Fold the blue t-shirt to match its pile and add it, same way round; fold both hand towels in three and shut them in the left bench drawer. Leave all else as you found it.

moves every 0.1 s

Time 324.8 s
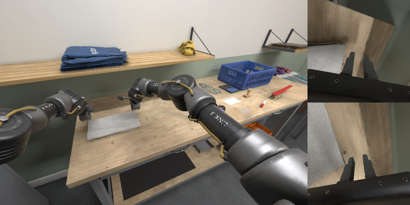C530 R450624424468574559470433568022e519554347 L389624397476574562467433567022e407557293 E475531

hold
hold
hold
hold
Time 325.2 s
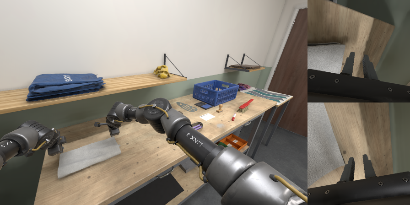C524 R428627417461574554463433564022e505557347 L370627382469574559459433562022e400559282 E469524

hold
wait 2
R505494493500500500519 L503494492500500500518
R511488485499500500500 L507488482499500499500
R519480476499500499500 L512479469
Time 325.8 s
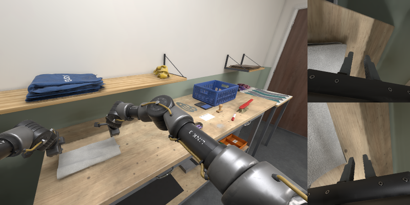C524 R430625414461575554463434565022e510553349 L371625379469575559459434563035e396555278 E469524

R524475468498500499500 L516475460499501499500e465460473
R526472464498500499500 L518473456498501499500e470460471
R526474463498499499500 L518474456e476465472
R525476463498499499500 L517476457498500499500e480470473
